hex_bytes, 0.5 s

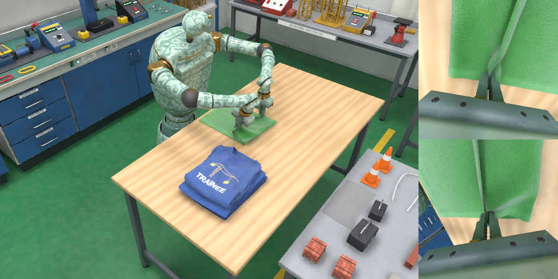R 139 1169 1479, -25 94 22, 74 34 -59, 7. L 288 1198 1634, -1 100 -1, -74 0 68, 5. Base. Camera 2033, -1 65 76, 100 1 0

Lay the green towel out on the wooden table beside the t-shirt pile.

82981F8BC7CE7FB802F09805803815800800800F54800800800
